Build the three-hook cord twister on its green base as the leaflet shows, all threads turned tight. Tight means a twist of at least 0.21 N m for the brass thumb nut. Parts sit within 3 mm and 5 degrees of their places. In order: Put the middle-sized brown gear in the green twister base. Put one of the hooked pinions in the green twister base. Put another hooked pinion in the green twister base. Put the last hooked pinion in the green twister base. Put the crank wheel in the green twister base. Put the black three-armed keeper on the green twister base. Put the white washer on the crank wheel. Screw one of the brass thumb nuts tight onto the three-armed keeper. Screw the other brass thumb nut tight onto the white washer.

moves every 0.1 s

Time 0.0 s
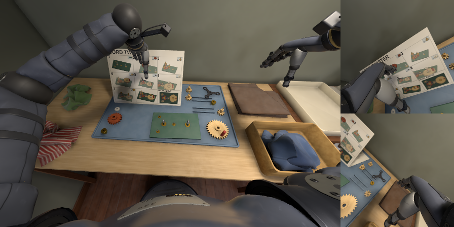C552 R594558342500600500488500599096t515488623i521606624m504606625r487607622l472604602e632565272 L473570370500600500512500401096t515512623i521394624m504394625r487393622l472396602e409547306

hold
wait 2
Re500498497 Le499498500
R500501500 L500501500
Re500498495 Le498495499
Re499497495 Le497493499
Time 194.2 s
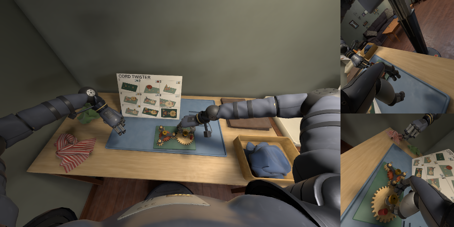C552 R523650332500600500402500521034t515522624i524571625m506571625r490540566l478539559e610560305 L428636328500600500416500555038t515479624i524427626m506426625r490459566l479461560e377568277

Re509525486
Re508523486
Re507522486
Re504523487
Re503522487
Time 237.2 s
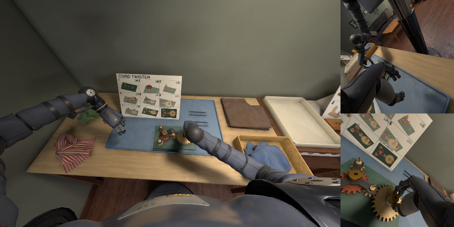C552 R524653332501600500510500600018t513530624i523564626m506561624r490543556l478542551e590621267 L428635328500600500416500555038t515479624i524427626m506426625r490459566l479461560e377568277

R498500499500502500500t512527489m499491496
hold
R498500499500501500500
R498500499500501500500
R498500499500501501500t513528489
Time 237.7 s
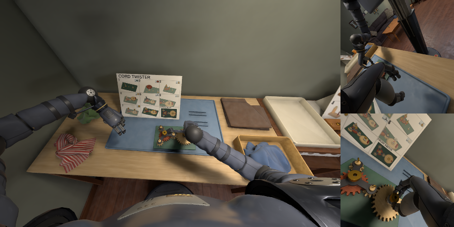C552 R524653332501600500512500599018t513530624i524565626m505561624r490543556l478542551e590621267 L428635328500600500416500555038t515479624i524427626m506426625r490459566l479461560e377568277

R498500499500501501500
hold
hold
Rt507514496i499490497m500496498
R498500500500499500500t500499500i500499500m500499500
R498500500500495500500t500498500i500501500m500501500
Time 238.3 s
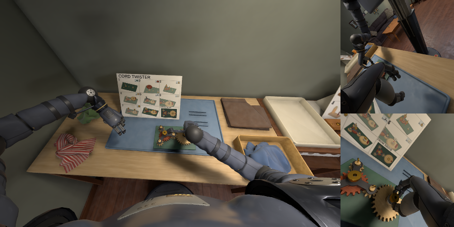C552 R524653332501600500511500599020t512529624i524565626m505562624r490543556l478542551e590621267 L428635328500600500416500555038t515479624i524427626m506426625r490459566l479461560e377568277

R498500499500490500500t501498500i499503500m500503500
R499500499500481500500t501497500i499504500m500504500
R499500500500473500500t501493500i500507500m500508500r500499502l500499501
R500499500500481501500t501494500i500505499m501508500r501497503l501498505
R500499500499491501500t502497500i500502500m501505501r500498506l500499504
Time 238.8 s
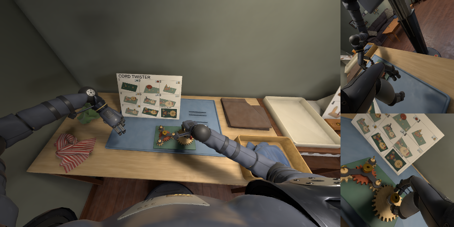C552 R524653332500600500478500598035t514522624i524573625m505571624r490540558l478540553e599615269 L428635328500600500416500555038t515479624i524427626m506426625r490459566l479461560e377568277

R500500500500487500500i500499500r500499504l501498504
R500500500500480500500r500500503l500499504
R501500500500485500500r500500502l501499504
Rr500500502
Rr500500502
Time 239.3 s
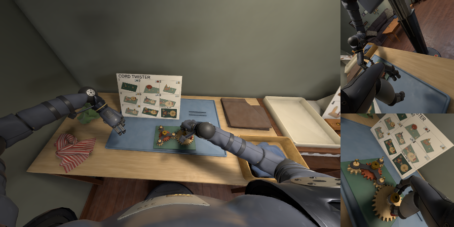C552 R524653332501600500458500591035t515522624i524571626m506572625r490540563l479539559e604611271 L428635328500600500416500555038t515479624i524427626m506426625r490459566l479461560e377568277

Rr500500502l500500501
Rt500504500i500495500m500496500r500500502
Rt500511500i500489500m500489500r500500502
Rt501509499i500495499m500495499r500501500l500500499
Rt500501500i500498500m500498500r500500501l501500500
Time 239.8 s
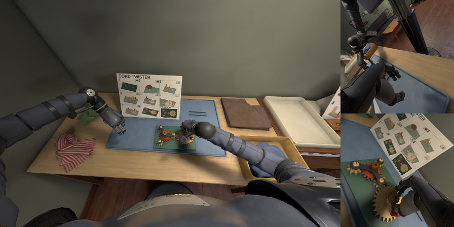C552 R524653332501600500459500591023t515528624i524566626m506566625r490540565l478539559e605611271 L428635328500600500416500555038t515479624i524427626m506426625r490459566l479461560e377568277

Rt501509498i499492498m500495498r500500499
Rt502524491i498484495m500487495r500500498l500501498
Rt504537483i497478491m499481491r500500497l500500497
Rt504537482i497478491r500500497
Ri496478492m499482492r500500497l501501498
R500499500500504500500r500500497l501501498
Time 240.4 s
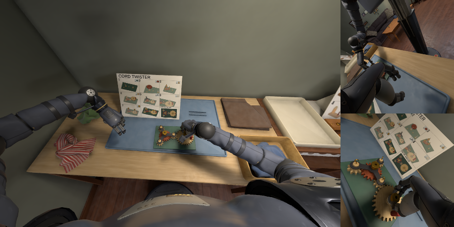C552 R524654332501600500459500591018t516531624i525564625m504562624r490540562l479539556e605611271 L428635328500600500416500555038t515479624i524427626m506426625r490459566l479461560e377568277

R499499500500509500500m501484493r500500497l501501498
R500500500500514500500t504534484r500500497l500500498e490509498
R500500500500517500500t504532485i497480492m501485493l500500498
R500500500500516500500t505530487i497482493m500486494r500501497l500500498
R501500500500513500500t506528489i497484494m500487494l500501498
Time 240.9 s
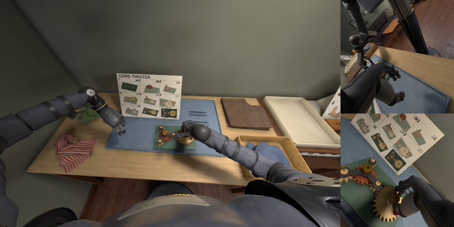C552 R524653332500600500483500599018t511530623i525563625m505564625r490540558l479540553e599616269 L429635328500600500416500555038t515479624i524427626m506426625r490459566l479461560e377568277

R501500500500511499500t508527490
R501500500500509499500t509526490i497486495r499501499
R501500500500507500500l500501499
R501500499499505500500t511525491m499487495r499502499
R501500499499505500500
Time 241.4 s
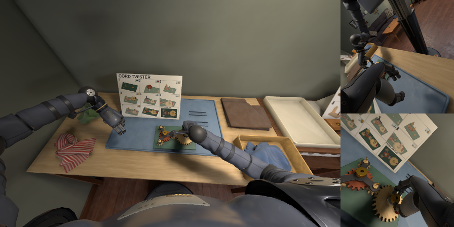C552 R523653332500600500498500600018t510531623i525562625m506565625r490542556l478542551e594619268 L429635328500600500416500555038t515479624i524427626m506426625r490459566l479461560e377568277

R501500500500505500500t512525490i496486495m499486494
R502500500500504500500
R502500499500503500500t513527490
R502500500500503499500t514528489i496485494m500485493
R502500500500503499500
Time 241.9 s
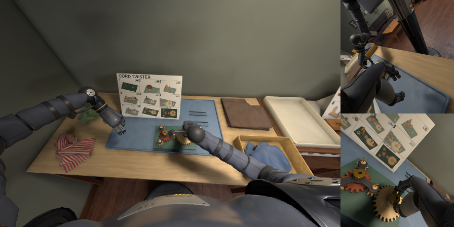C552 R524653332501600500503500600018t510531623i525562625m506565625r490543556l478542551e592620267 L429635328500600500416500555038t515479624i524427626m506426625r490459566l479461560e377568277

R502500499500503500500t515529488i496484494m499484493
R502500499499503500500
R502500500499503500500
R501500500500503500500t514530487m500484493
R501499499500503500500i495483494m501486494
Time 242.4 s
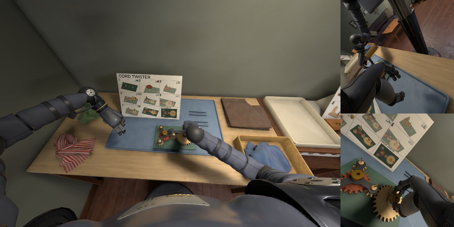C552 R524653332500600500508500600018t512530623i526562625m505563625r490543556l478542551e591621267 L429635328500600500416500555038t515479624i524427626m506426625r490459566l479461560e377568277

R501500499500503500500t515530488
R501500500t515529488i495482493
R501500499500502500500
R499500499500502500500t513528489i496482493m499489495
R497500499500502500500t512526489m499491496
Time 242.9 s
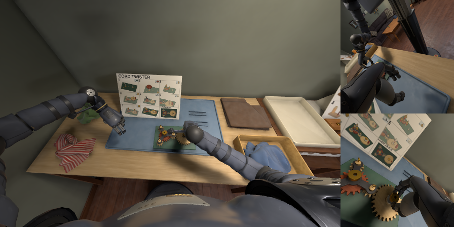C552 R524653332501600500511500599018t515530624i524565626m506561624r490543556l478542551e590621267 L428635328500600500416500555038t515479624i524427626m506426625r490459566l479461560e377568277

R497500499500502500500t512526490
Rm500492497
Rt512528489i497480493m500491496
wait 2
Rt506515496i499490497m500495498
Rt501500500i500499500m500499500
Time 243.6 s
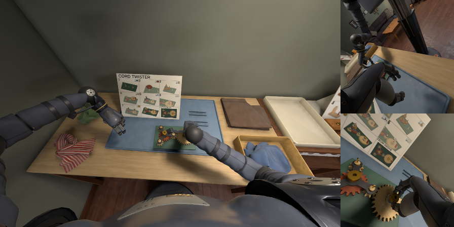C552 R524653332501600500512499599019t514530624i524565626m506562624r490543556l478542551e589622267 L428635328500600500416500555038t515479624i524427626m506426625r490459566l479461560e377568277

Rt500498500i500502500m500501500
Rt501497500i499503500m500503500
Rt501497500i499504500m500504500
R499499500t501493500i500507499m500508500r500499502l500499501
Rt501493500m500510500r501497503l501497503
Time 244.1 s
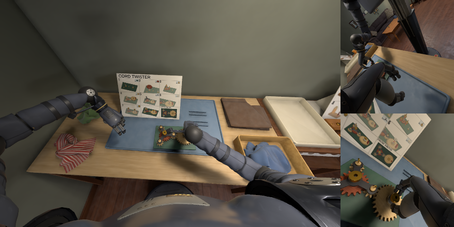C552 R524653332501600500513500599032t514524624i523572626m506569625r490542557l478541551e589622267 L428635328500600500416500555038t515479624i524427626m506426625r490459566l479461560e377568277

Ri501503499m501508500r500498506l500499504
R500500500m501503500r500499504l500499503
Rl500499505
Rr500501504
R500499500l501500504
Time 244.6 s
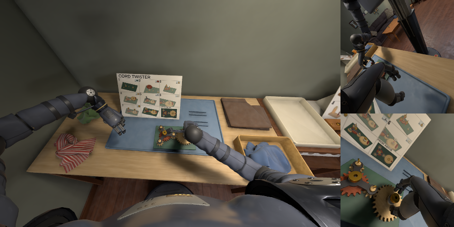C552 R524653332501600500513500599039t515520624i524573625m507574625r490541563l478539558e589622267 L428635328500600500416500555038t515479624i524427626m506426625r490459566l479461560e377568277

R500494500r500500502l501500502
R500486500r500500502
R500477500r500499501
R501468500e498495514
R507465499
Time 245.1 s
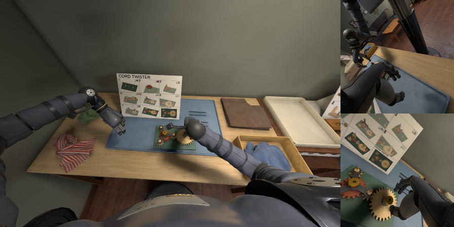C552 R524641332500600501513499599039t515520624i524573625m507574625r490540566l479539560e589621271 L428635328500600500416500555038t515479624i524427626m506426625r490459566l479461560e377568277

R517468499
R522478498
R522489498
R515497499
R506500500
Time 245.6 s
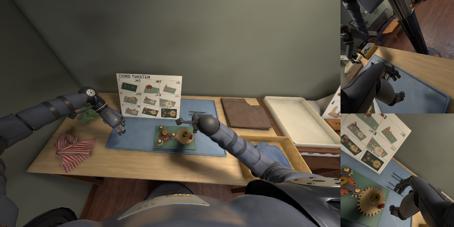C552 R533633331501600500513500599039t515520624i524573625m507574625r490540566l479539560e595617271 L428635328500600500416500555038t515479624i524427626m506426625r490459566l479461560e377568277

hold
hold
hold
hold
hold
hold
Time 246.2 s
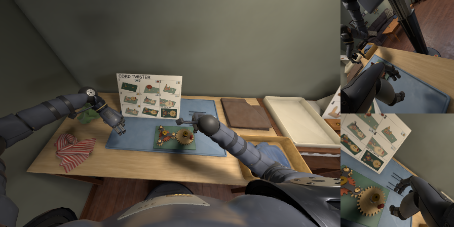C552 R534634331501600500513500599039t515520624i524573625m507574625r490540566l479539560e596617271 L428635328500600500416500555038t515479624i524427626m506426625r490459566l479461560e377568277

hold
hold
hold
hold
hold
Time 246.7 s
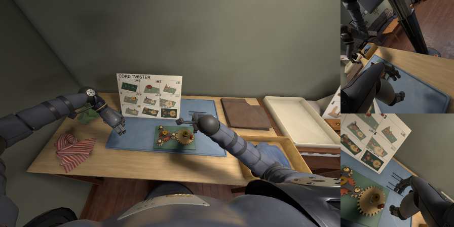C552 R534634331501600500513500599039t515520624i524573625m507574625r490540566l479539560e596617271 L428635328500600500416500555038t515479624i524427626m506426625r490459566l479461560e377568277

hold
hold
hold
hold
hold
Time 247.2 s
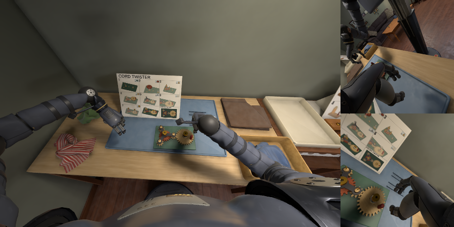C552 R534634331501600500513500599039t515520624i524573625m507574625r490540566l479539560e596617271 L428635328500600500416500555038t515479624i524427626m506426625r490459566l479461560e377568277

done
